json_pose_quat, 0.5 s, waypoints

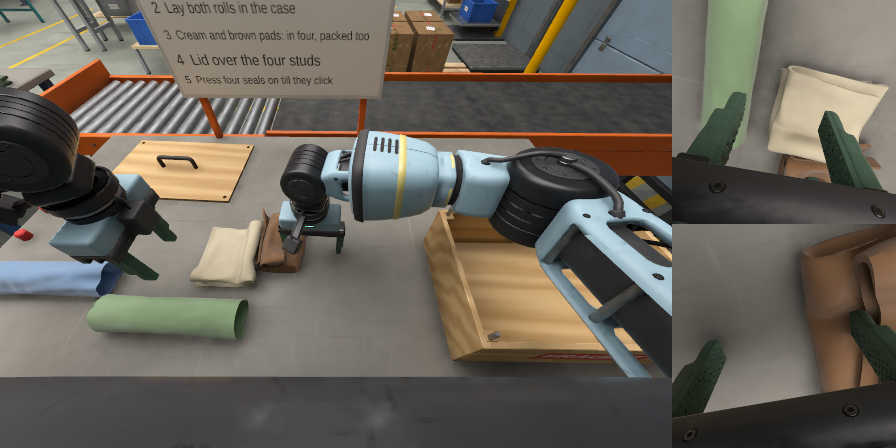R 480 51 21, 0 3 -100, 5 100 3, 101. L 390 287 143, 1 0 -100, 100 -1 1, 60. Base. Head 0 53. Camera 196 0 480, 60 0 -80, 0 -100 0
{"right": {"position": [0.480, 0.051, 0.021], "rotation": [0.000, -0.025, -1.000, -0.016], "gripper": 0.101}, "left": {"position": [0.390, 0.287, 0.143], "rotation": [0.005, 0.710, 0.705, 0.004], "gripper": 0.060}, "base": [0.000, 0.000, 0.000], "head": [0.001, 0.925]}

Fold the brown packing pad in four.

{"right": {"position": [0.479, 0.044, 0.017], "rotation": [0.006, -0.021, -1.000, -0.006], "gripper": 0.086}, "left": {"position": [0.390, 0.286, 0.143]}}
